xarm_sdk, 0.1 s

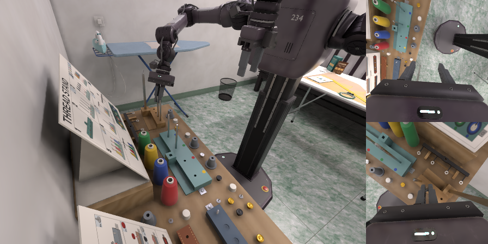R 478 -309 125, 37 20 -91, 47 -88 0, 7. L 373 32 358, 0 0 -100, -100 1 0, 60. Base. Camera 882 292 539, -56 -58 -60, -75 66 7
right.set_servo_cartesian([478.3, -308.8, 125.5, -179.8, -24.9, 28.3])
right.set_gripper_position(53)
left.set_servo_cartesian([373.1, 31.7, 358.2, 179.8, 0.0, -90.4])
left.set_gripper_position(461)
base.move(0.0, 0.0, 0.0)

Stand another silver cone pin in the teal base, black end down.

right.set_servo_cartesian([478.7, -308.5, 138.4, -179.9, -25.0, 28.3])
right.set_gripper_position(0)
left.set_servo_cartesian([373.3, 31.6, 358.1, 179.8, 0.0, -90.4])
